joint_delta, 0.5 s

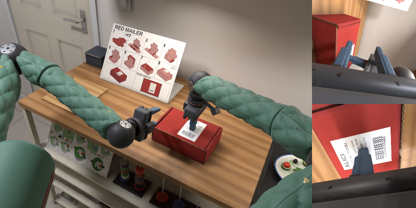R joints 120 29 -115 99 114 -77 -28, 777 -64 88, 0 0 -100, -100 2 0, 0. L joints 112 38 -104 137 30 -90 13, 681 54 155, 95 -3 -31, 31 0 95, 48. Torso joints 463. Base. Camera -3 -335 817, 69 39 -61, 52 -85 4

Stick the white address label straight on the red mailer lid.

R517514499550503507531500 L511547505513508524473509
